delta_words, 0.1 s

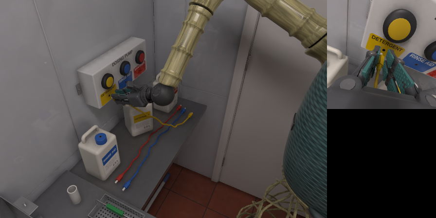R -188 590 818, -80 38 46, 44 -15 89, 17. Camera 898, 0 63 78, 100 0 0

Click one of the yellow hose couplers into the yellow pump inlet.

R left 4 away 4 cw 1 close 17
